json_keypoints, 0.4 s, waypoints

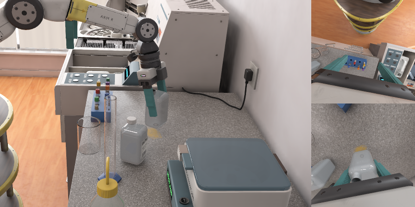R 803 -121 95, 22 -14 -97, 53 85 0, 70. L 507 79 256, 0 0 -100, 0 100 0, 110. Camera 667 -1290 672, 10 90 -43, 100 -8 6
{"right": {"points": [776.6, -104.7, 211.0, 778.7, -159.4, 95.2, 826.5, -83.5, 94.9]}, "left": {"points": [507.0, 79.2, 376.4, 506.8, 144.3, 256.4, 506.8, 14.3, 256.4]}}

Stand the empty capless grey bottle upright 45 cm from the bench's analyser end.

{"right": {"points": [789.4, -189.0, 220.9, 811.9, -237.2, 105.0, 827.8, -152.7, 104.9]}, "left": {"points": [507.0, 79.2, 376.3, 506.9, 144.3, 256.4, 506.9, 14.3, 256.3]}}
